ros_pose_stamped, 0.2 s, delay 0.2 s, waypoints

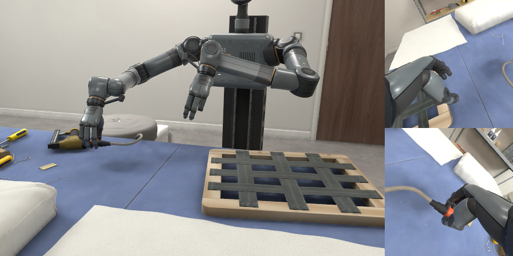R 663 -389 73, 2 0 -100, 97 22 2, 22, tips 16 26 123, 25 64 125, 6 65 125, -13 57 121. L 556 -61 200, -8 -31 -95, -95 -26 16, 52, tips 17 -12 124, 27 -81 125, 6 -81 125, -13 -40 67. Camera 1606 340 481, -90 -33 -29, -35 94 1
right_pose: {position: {x: 0.6631, y: -0.3888, z: 0.0734}, orientation: {x: 0.623, y: 0.782, z: 0.005, w: 0.007}}
right_gripper: {position: 0.0218}
right_thumb: {thumb_x: 0.0161, thumb_y: 0.0258, thumb_z: 0.1233}
right_index: {index_x: 0.0250, index_y: 0.0635, index_z: 0.1247}
right_middle: {middle_x: 0.0056, middle_y: 0.0647, middle_z: 0.1248}
right_ring: {ring_x: -0.0135, ring_y: 0.0575, ring_z: 0.1213}
left_pose: {position: {x: 0.5557, y: -0.0608, z: 0.2003}, orientation: {x: 0.790, y: -0.592, z: 0.061, w: 0.149}}
left_gripper: {position: 0.0523}
left_thumb: {thumb_x: 0.0170, thumb_y: -0.0121, thumb_z: 0.1236}
left_index: {index_x: 0.0266, index_y: -0.0808, index_z: 0.1246}
left_middle: {middle_x: 0.0056, middle_y: -0.0811, middle_z: 0.1247}
left_ring: {ring_x: -0.0131, ring_y: -0.0404, ring_z: 0.0670}

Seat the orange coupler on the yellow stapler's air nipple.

right_pose: {position: {x: 0.6397, y: -0.3419, z: 0.1051}, orientation: {x: 0.612, y: 0.779, z: 0.106, w: 0.085}}
right_gripper: {position: 0.0061}
right_thumb: {thumb_x: 0.0197, thumb_y: 0.0426, thumb_z: 0.1193}
right_index: {index_x: 0.0240, index_y: 0.0548, index_z: 0.1219}
right_middle: {middle_x: 0.0056, middle_y: 0.0581, middle_z: 0.1229}
right_ring: {ring_x: -0.0138, ring_y: 0.0574, ring_z: 0.1213}
left_pose: {position: {x: 0.5680, y: -0.1097, z: 0.1874}, orientation: {x: 0.790, y: -0.591, z: 0.063, w: 0.149}}
left_gripper: {position: 0.0524}
left_thumb: {thumb_x: 0.0166, thumb_y: -0.0114, thumb_z: 0.1240}
left_index: {index_x: 0.0267, index_y: -0.0804, index_z: 0.1247}
left_middle: {middle_x: 0.0056, middle_y: -0.0814, middle_z: 0.1247}
left_ring: {ring_x: -0.0129, ring_y: -0.0404, ring_z: 0.0668}
